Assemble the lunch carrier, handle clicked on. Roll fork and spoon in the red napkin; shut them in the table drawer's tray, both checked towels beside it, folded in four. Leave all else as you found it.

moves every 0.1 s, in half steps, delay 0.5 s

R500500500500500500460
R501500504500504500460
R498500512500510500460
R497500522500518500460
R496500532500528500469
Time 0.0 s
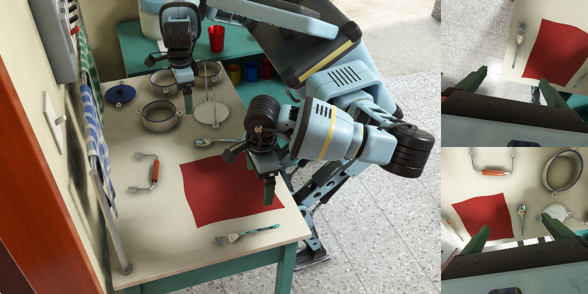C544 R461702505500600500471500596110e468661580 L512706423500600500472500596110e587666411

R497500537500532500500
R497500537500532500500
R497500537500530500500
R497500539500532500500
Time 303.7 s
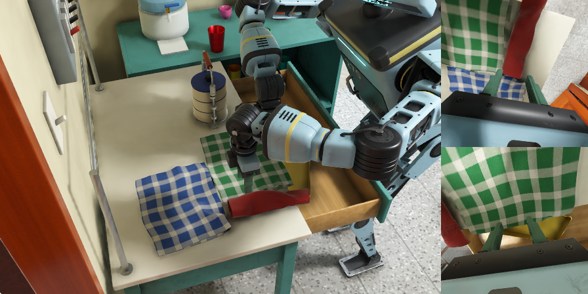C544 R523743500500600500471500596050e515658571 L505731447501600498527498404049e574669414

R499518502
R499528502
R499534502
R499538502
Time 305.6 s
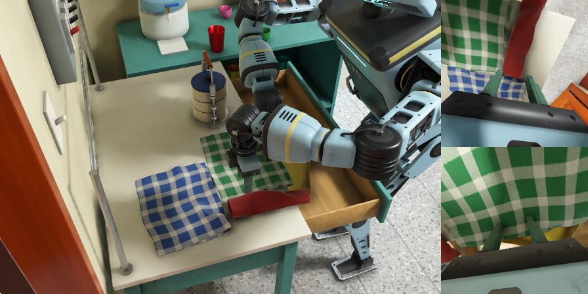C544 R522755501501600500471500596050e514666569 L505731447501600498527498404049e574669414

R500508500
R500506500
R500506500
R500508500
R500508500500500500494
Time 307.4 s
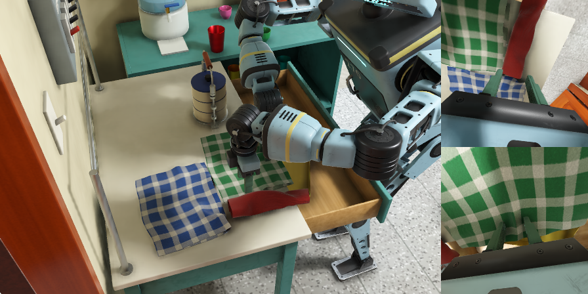C544 R523756501500600500471500596033e514667569 L505731447501600498527498404049e574669414

R499508502
hold
R499506502500500500493
hold
R500508500
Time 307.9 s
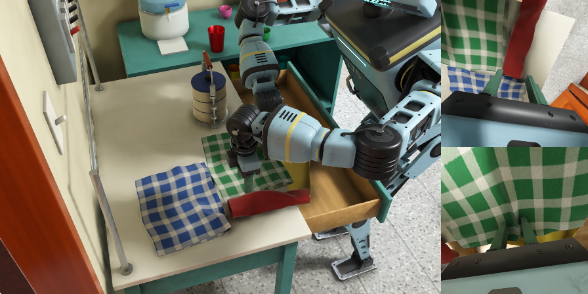C544 R523756501500600500471500596028e514667569 L505731447501600498527498404049e574669414

hold
R502506501501500498495
hold
hold
R500508500
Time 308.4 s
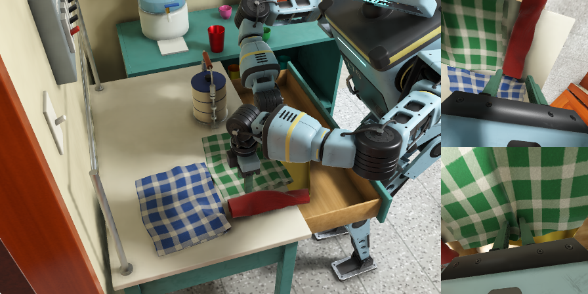C544 R523756501500600500471500596022e514667569 L505731447501600498527498404049e574669414

R500508500500500500494
hold
hold
R501506502
R501506502500500500494
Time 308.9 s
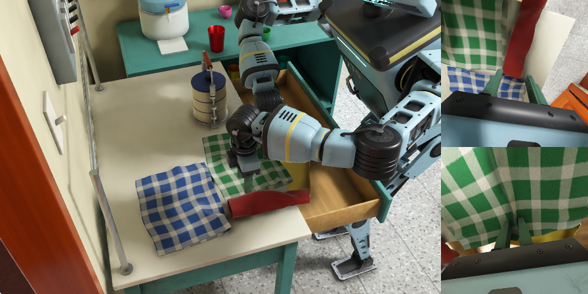C544 R523756501500600500471500596017e514667569 L505731447501600498527498404049e574669414

R500508500500500500494
hold
R500506500
hold
hold
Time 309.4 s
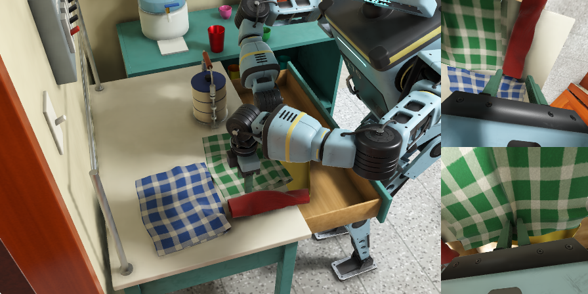C544 R523756501500600500471500596012e514667569 L505731447501600498527498404049e574669414

hold
hold
hold
hold
R501508498
hold
hold
R500506500
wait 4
R500508500
hold
hold
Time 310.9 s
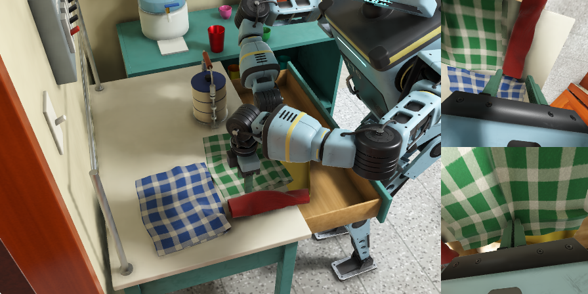C544 R523756501500600500471500596003e514667569 L505731447501600498527498404049e574669414

R500506500
hold
hold
hold
R500508500
hold
hold
R500506500
hold
hold
hold
R500508500
hold
hold
R500506500
hold
hold
R500508500
hold
hold
R500506500
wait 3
R500508500
hold
hold
R500506500
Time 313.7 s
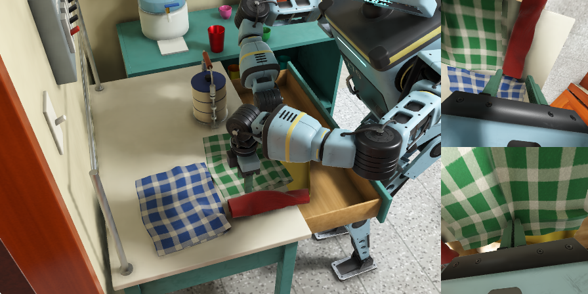C544 R523756501500600500471500596003e514667569 L505731447501600498527498404049e574669414

hold
hold
hold
R500508500
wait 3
R500508500500500500497 L500500500500500500506
hold
hold
R500508500500500500505
R502506501 L493502508
R502506501500498500500 L486502525
R504504501 L478504545
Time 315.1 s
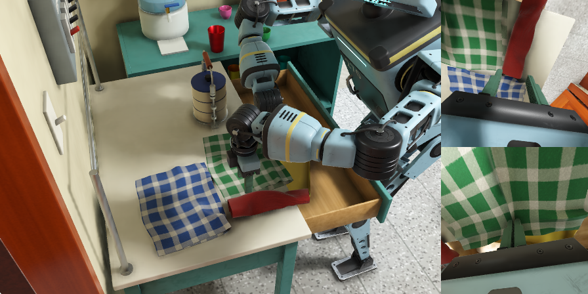C544 R523756501500600500471500596002e514667569 L505731447501600498527498404055e574669414

R504500501 L469506562
R504498501 L464508571
R504496501 L466510571502498501500e458502550
R504494501 L469514566e462500549
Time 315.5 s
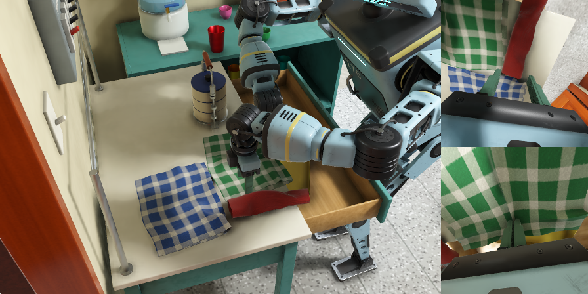C544 R523756501500600500471500596002e514667569 L504731448501600498527498404055e573669414

R506492502 L471518562
R506492502 L474522557
R504494501 L477524554
R502494501 L480526550501498502500
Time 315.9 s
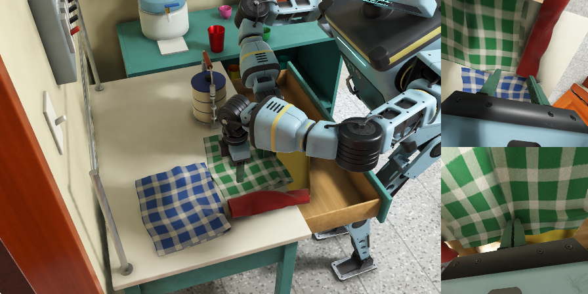C544 R523756501500600500471500596002e514666569 L498732460501600498527498404055e565671423

R504494501 L482530547
R504494501 L483532543
R504494501 L486536540
R504494501 L491534531
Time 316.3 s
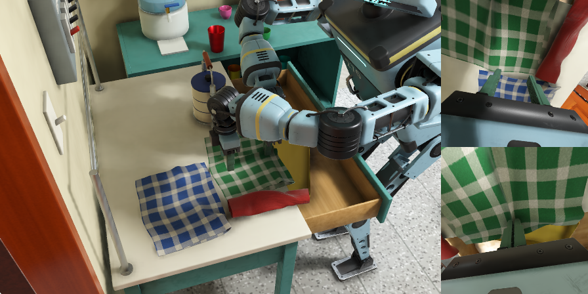C544 R524754501500600500471500596002e514665569 L492736474501600499528499404055e557672434

R504494499 L494528521
L496518511
L498508506
hold
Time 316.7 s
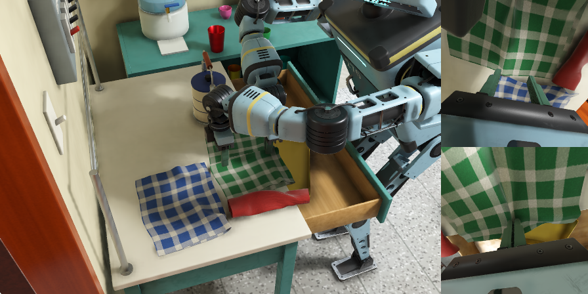C544 R525753502500600500471500596002e514664570 L488742484500600500529500404055e552677443

hold
L500506500500498500500
L500514500
L498524499e501506502
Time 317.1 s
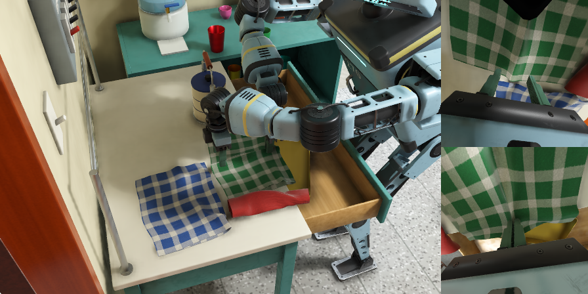C544 R526752502500600500471500596002e514664570 L487748489500600500529500404055e550680448

L496528499
L496524501
L498518501
hold
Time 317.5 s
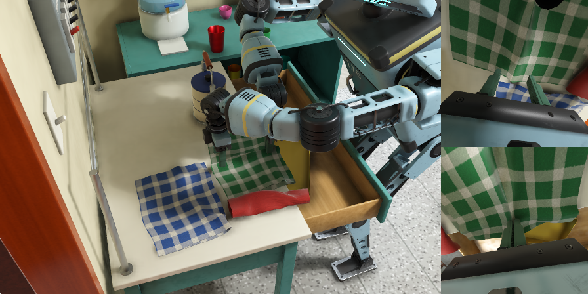C544 R526752502500600500471500596002e514664570 L487749490500600500529500404055e550681448

hold
hold
L500502500
L500506500
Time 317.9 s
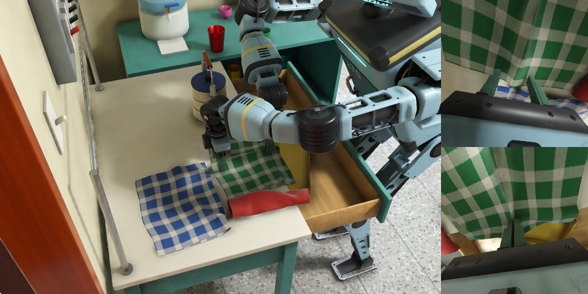C544 R526752502500600500471500596002e514664570 L486755490500600500529500404055e550683449

L500510500502500501500
L500510500
L500506500500500500493
hold
L500506500
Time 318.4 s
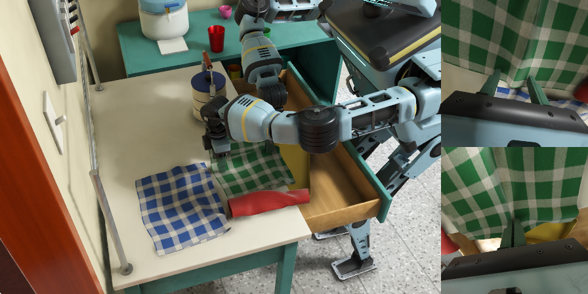C544 R526752502500600500471500596002e514664570 L486755490500600500529500404055e550684449

hold
L501508498500500500490
L501508498500500500490
L501508498
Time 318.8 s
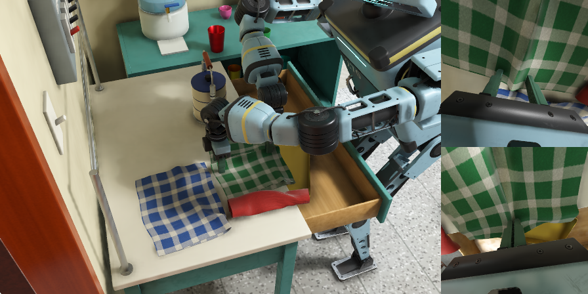C544 R526752502500600500471500596002e514664570 L486757490500600501529501404049e550685449

hold
L501508498498500499494
hold
L501510498
hold
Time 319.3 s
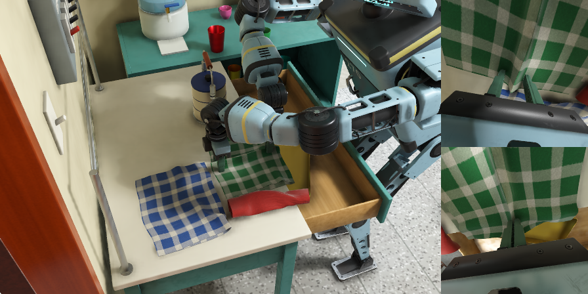C544 R526752502500600500471500596002e514664570 L486757490500600501529501404039e550685449

L501508498500500500492
hold
hold
L501510498
L501510498498500499492
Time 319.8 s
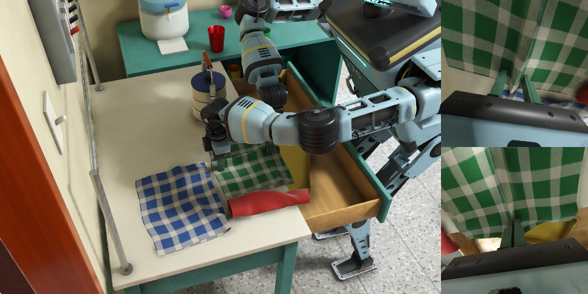C544 R526752502500600500471500596002e514664570 L486757490500600500529500404033e550685450

L501508498
hold
L501508498500500500500
L501510498500500500493
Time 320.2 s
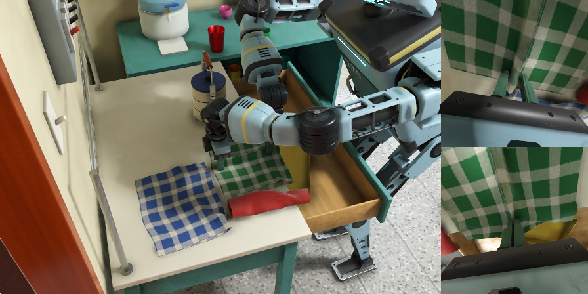C544 R526752502500600500471500596002e514664570 L486757490500600501529501404025e550685449

hold
L501508498
hold
L501508498500500500494
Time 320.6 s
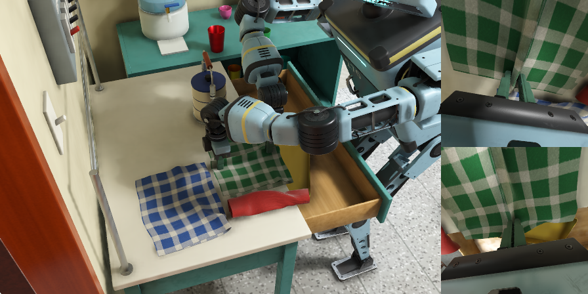C544 R526752502500600500471500596002e514664570 L486757490500600500529500404018e550685450

L501508498500500500494
hold
L501510498
hold
hold
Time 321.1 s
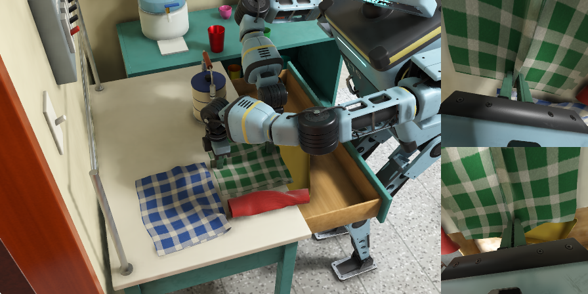C544 R526752502500600500471500596002e514664570 L486757490500600501529501404004e550685450

L501508498
hold
hold
hold
hold
L501510498
hold
L501508498
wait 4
L501510498
hold
L501508498
hold
hold
hold
L501510498
hold
